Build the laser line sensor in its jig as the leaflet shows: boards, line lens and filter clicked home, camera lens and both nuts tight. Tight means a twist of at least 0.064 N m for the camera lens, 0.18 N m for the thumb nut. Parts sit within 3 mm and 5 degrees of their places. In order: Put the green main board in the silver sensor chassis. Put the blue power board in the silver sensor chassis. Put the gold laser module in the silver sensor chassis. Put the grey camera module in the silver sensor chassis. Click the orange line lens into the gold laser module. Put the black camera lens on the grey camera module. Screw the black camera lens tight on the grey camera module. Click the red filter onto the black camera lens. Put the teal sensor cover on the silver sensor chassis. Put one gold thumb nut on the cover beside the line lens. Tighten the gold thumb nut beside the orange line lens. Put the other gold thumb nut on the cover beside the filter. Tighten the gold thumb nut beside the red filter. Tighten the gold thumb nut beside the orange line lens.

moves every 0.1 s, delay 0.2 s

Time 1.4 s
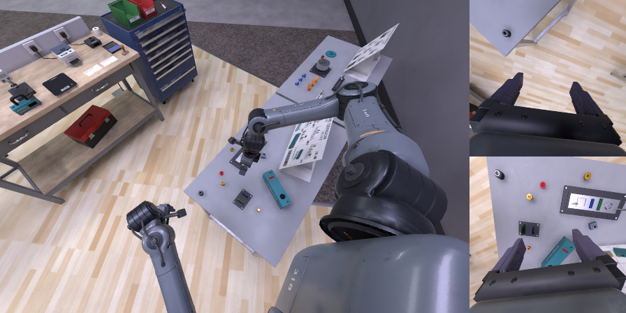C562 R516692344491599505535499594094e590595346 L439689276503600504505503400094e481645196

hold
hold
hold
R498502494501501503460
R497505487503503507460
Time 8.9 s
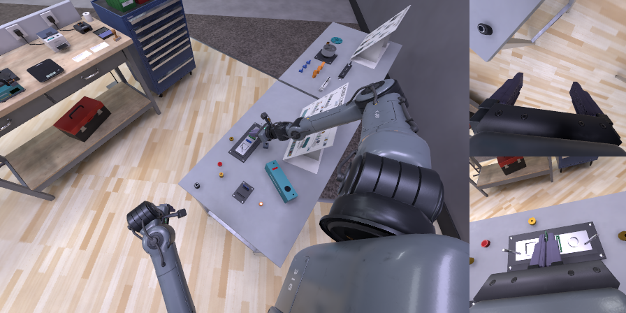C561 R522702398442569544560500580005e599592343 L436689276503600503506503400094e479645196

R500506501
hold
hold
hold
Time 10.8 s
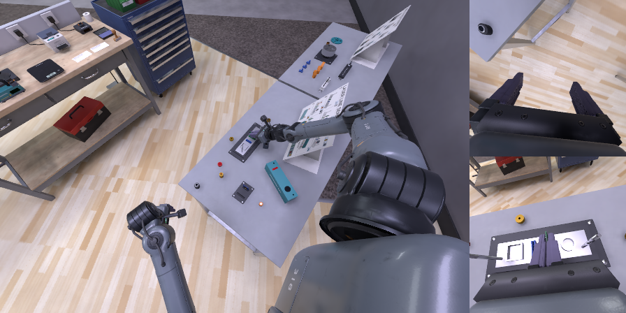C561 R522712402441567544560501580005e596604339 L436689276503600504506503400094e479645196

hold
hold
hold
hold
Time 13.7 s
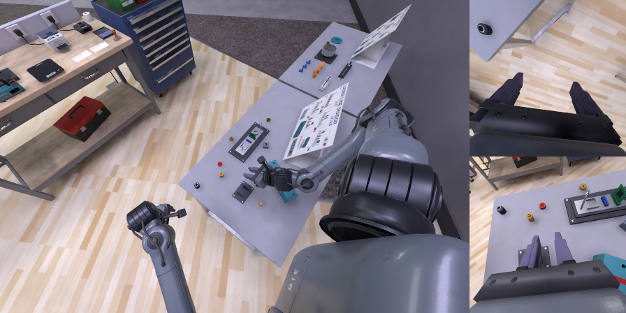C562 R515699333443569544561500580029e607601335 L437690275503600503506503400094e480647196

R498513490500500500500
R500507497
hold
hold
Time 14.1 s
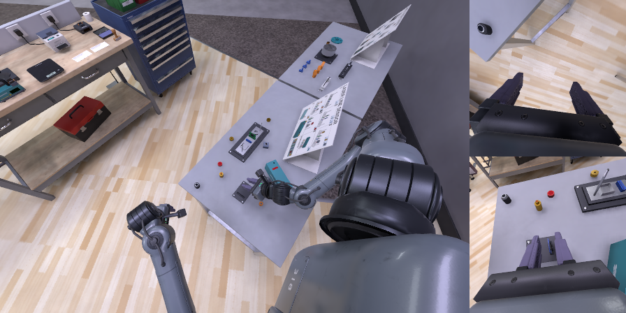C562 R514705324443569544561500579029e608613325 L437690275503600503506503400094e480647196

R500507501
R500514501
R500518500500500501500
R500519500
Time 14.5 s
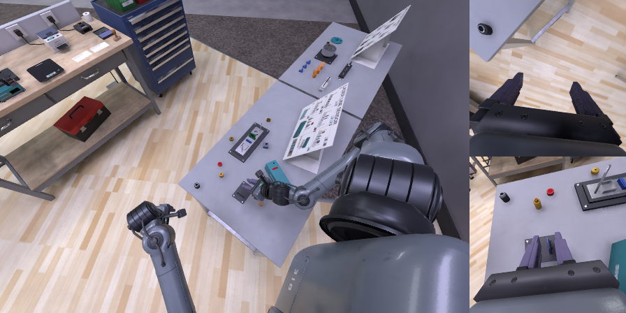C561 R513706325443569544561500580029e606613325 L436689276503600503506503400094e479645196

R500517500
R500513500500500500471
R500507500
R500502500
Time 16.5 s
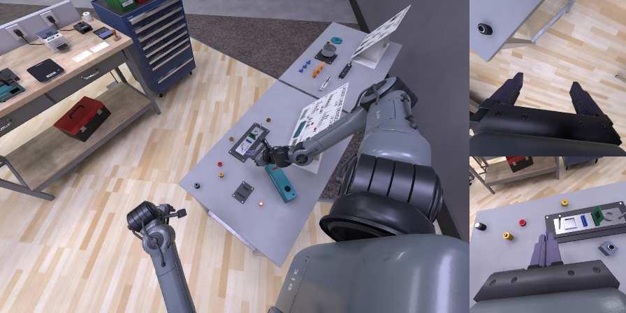C561 R516696364442569544560500580005e601588342 L436689276503600504506503400094e479645196

R504514552
R503518545
R503521529
R502520515
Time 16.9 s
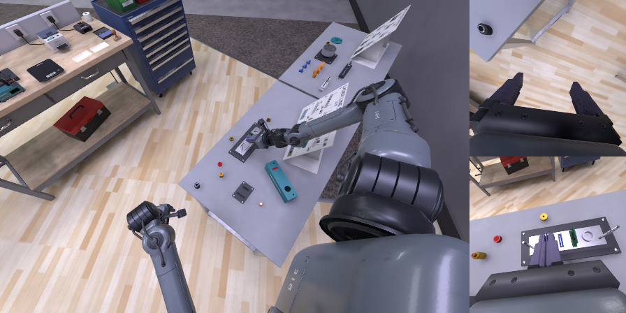C561 R517701388442569544560501580005e599590343 L436689276503600504506503400094e479645196

R501514506
R500506502
hold
hold
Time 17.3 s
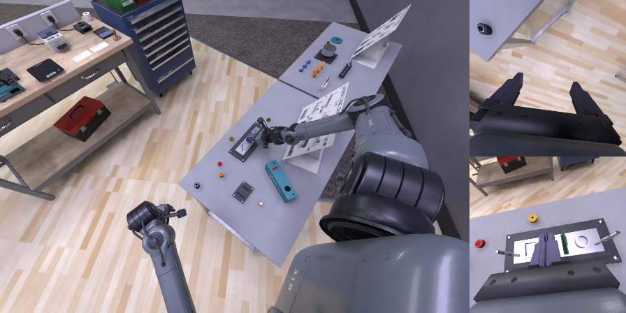C562 R519710394442569544561500580005e599601340 L437690275503600503506503400094e480647196

hold
R500500499
R501502499
R502504498
R501505498
R500506499
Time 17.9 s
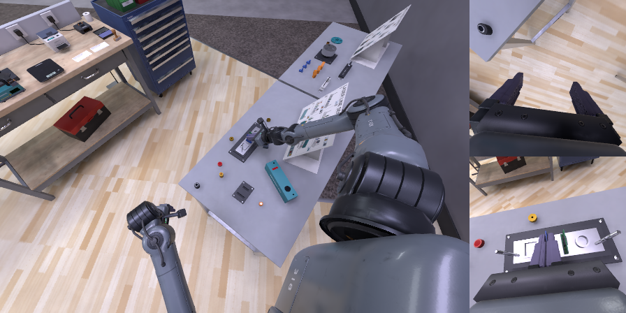C561 R518709395442569544560500580005e597600340 L436689276503600503506503400094e479645196

R499506500
R500506500500500499500
R501505499
R501505499
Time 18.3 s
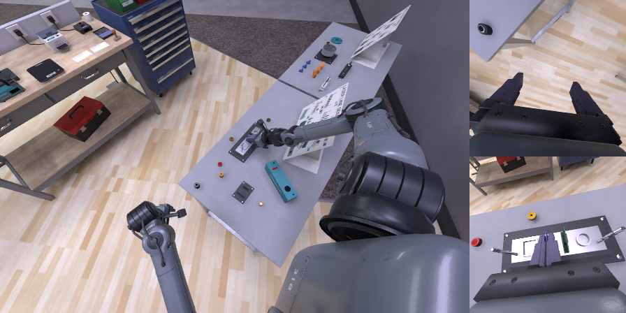C561 R518711394442569544560500580005e597603339 L436689276503600503506503400094e479645196

R502507499
R503510498
R503512497
R500501499500500500500
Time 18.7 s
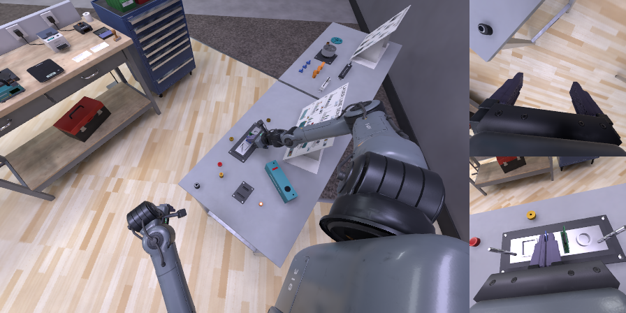C561 R518712394441568544560500580005e597604339 L436689276503600504506503400094e479645196

R500500499499500499500
hold
hold
hold
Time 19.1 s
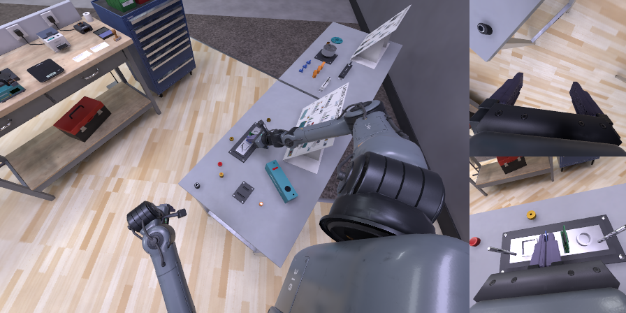C562 R520713394442568544560500580005e598605338 L437691275503600503506503400094e480647196

hold
R500500500500500500510
R500500500500500499500
hold
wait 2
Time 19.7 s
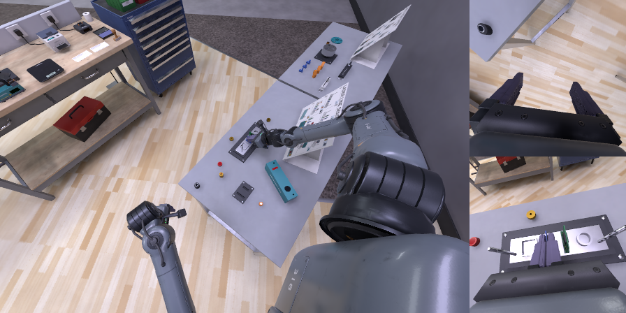C562 R520713394442568544560500580005e598605338 L437690275503600503506503400094e480647196

R500500500
hold
R500493500
R500483500
R499469499
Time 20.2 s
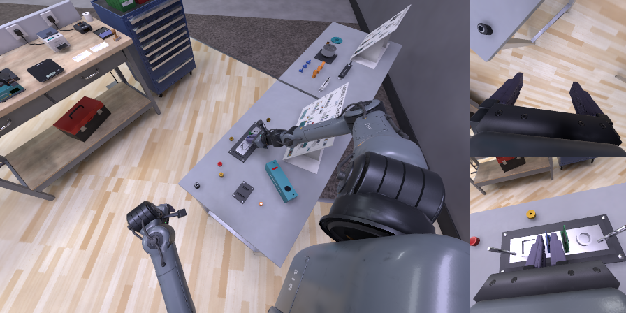C561 R518712394442569544560500580015e597604339 L436689276503600503506503400094e479645196

R497458495500500500533
R488457484
R476465470
R468476458500500501500
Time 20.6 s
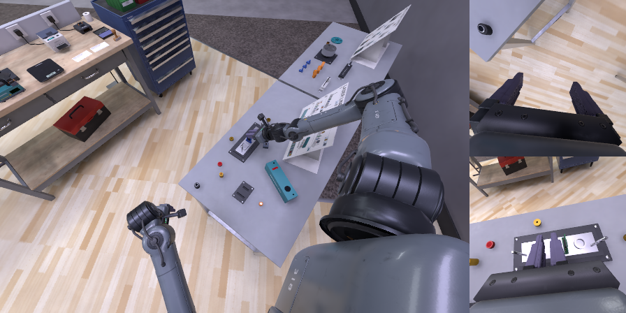C561 R517697392442569544560499580015e599590343 L436689276503600504506503400094e479645196

R465486453
R464495452501500501500
R463501452
R464509452501500501500
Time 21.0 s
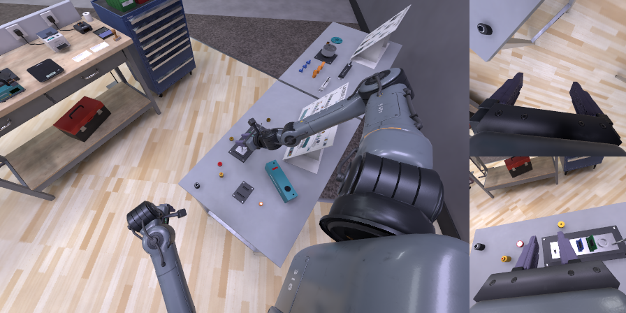C562 R505689373442568545561500579046e600585345 L437690275503600503506503400094e480647196

R464516453501499502500
R468524457
R473531464
R481532475
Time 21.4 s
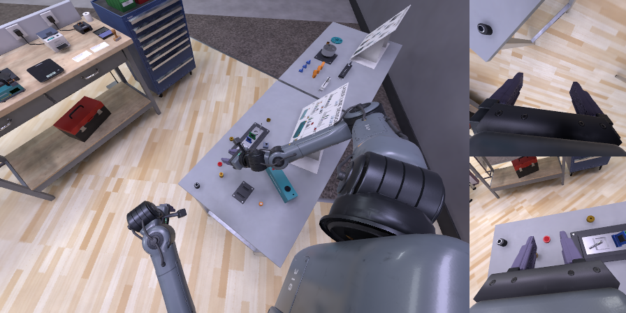C562 R489694352440566545560500580048e598606337 L437690275503600503506503400094e480647196

R489528485501500501500
R496519494
R499510498
hold
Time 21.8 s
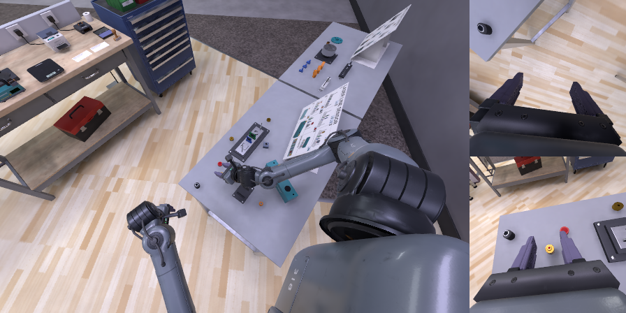C561 R480705343440566546560499580048e590623328 L436689276503600503506503400094e479645196

R501501501
hold
hold
R500501500
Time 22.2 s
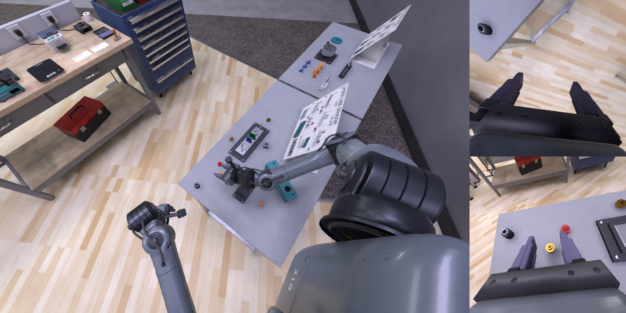C561 R480707343440565546560499580048e589625326 L436689276503600503506503400094e479645196

R500508501
R500516501500500501500
R499518500
R499516499499500500460
R500509500500501500460
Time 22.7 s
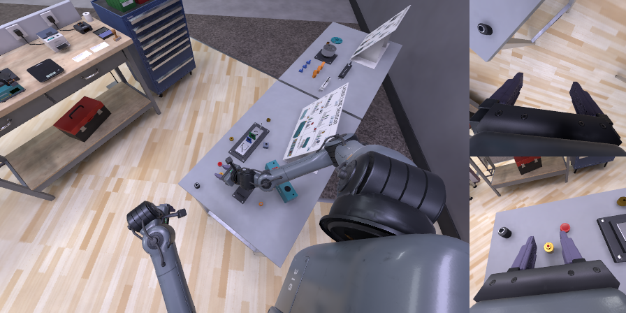C561 R480711343439565546560500580048e588627325 L436689276503600503506503400094e479645196

R500503501500500500460
hold
hold
R500500500500500500466
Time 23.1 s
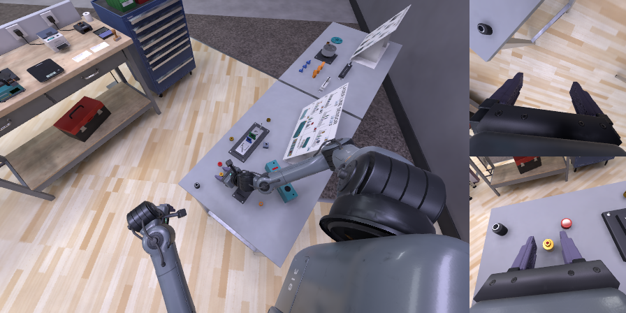C561 R480715343439565546560500580048e587629323 L436689276503600503506503400094e479645196

hold
hold
R501498500500501500500
R502489502500503500500
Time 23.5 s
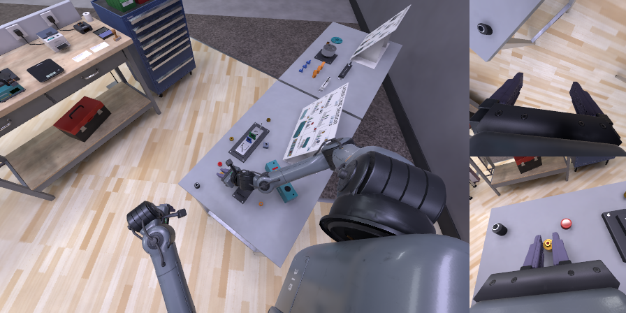C561 R480715343439565545560500580021e587629324 L436689276503600503506503400094e479645196

R504477506500506500500
R510466515500513500500
R517460524500519500500
R524460535500524500500
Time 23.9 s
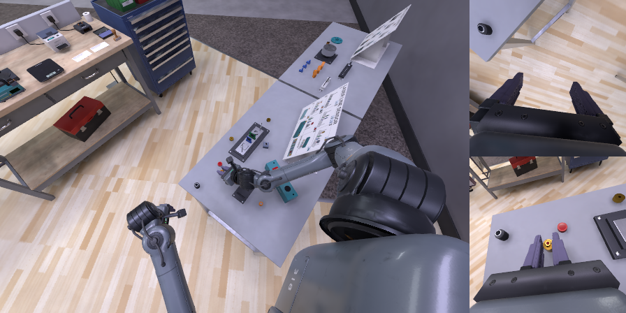C562 R483710345443565550566500575021e590628324 L437690275503600503506503400094e480647196

R531465544501527500500
R535472548501529500500
R537480549500530500500
R538487550500530500500e500504496
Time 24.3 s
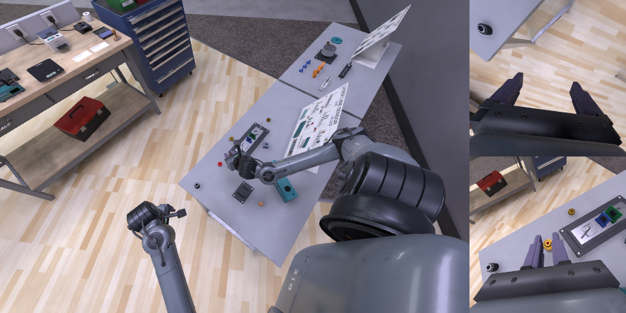C561 R493692361465565567589501546021e593621328 L436689276503600504506503400094e479645196

R539492551500530499500
R540498550500530499500
R540503551501530500500
R539510551500529500500
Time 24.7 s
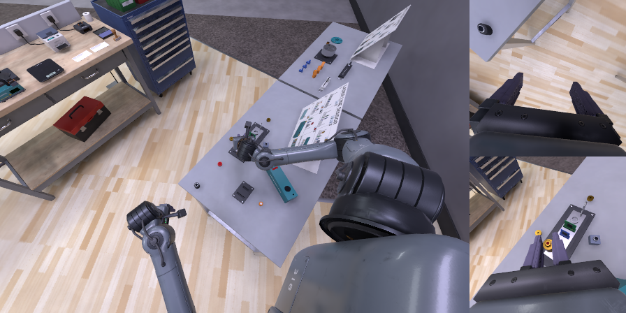C561 R510687383498566576600500503021e593622327 L436689276503600503506503400094e479645196

R538516548500527500500
R532527539500523500500e467518495
R524535529500518500500e463517495
R513536515500510500500e470513495
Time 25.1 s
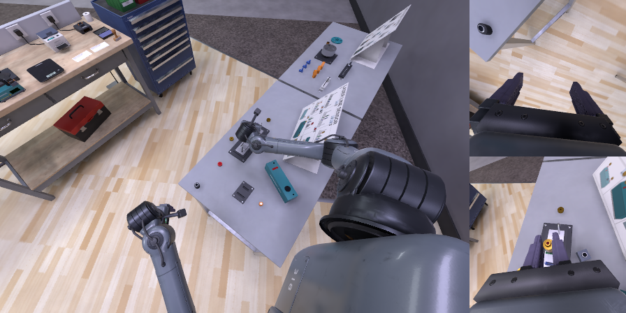C561 R527692405529565570592500462021e585629324 L436689276503600503506503400094e479645196

R504530504
R500519499
R500508500
hold
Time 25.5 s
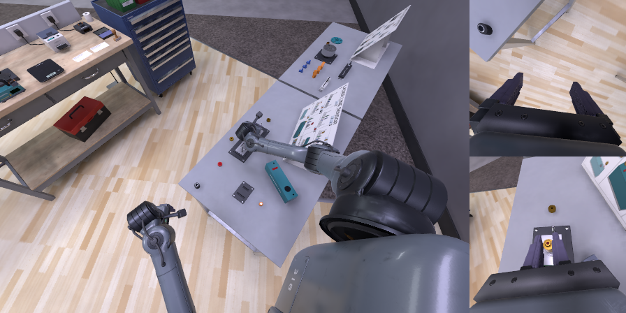C561 R531706411538565566587500450021e573635322 L436689276503600503506503400094e479645196

R500500500
hold
hold
hold
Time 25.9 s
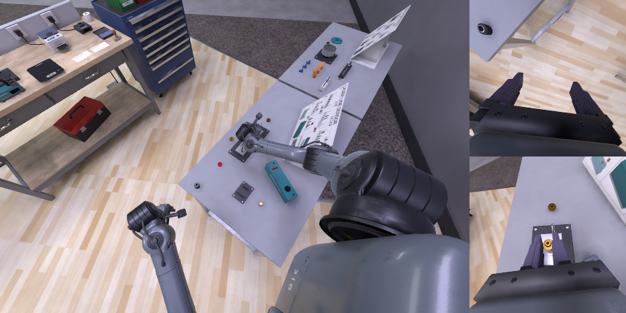C561 R531707411537565566587500450021e572635322 L436689276503600503506503400094e479645196

R499502499500500499500
R499504499
R499505499
R500505500
R500505500
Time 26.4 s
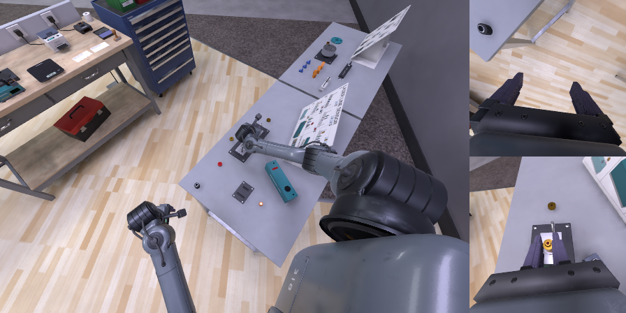C561 R531708410538565566587500450021e571635322 L436689276503600503506503400094e479645196

R500506500
R500506500
R500505500
R499505500
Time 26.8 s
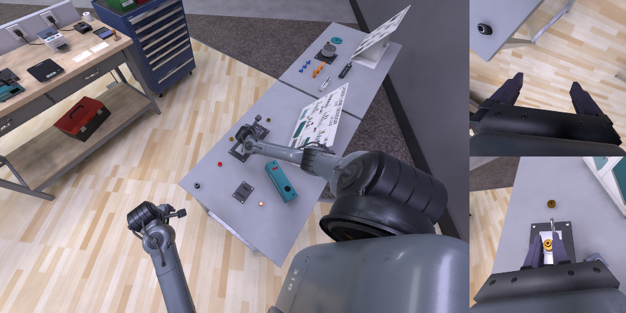C561 R531711410538565566587500450021e569636321 L436689276503600503506503400094e479645196

R499507499500499500500
R500500499500500500500
hold
hold
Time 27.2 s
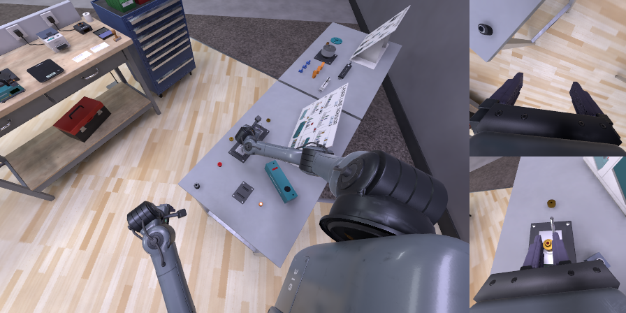C561 R531711410538564566587500450021e568636321 L436689276503600504506503400094e479645196

hold
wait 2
R500500500500499500510
R500500500500499500507
hold
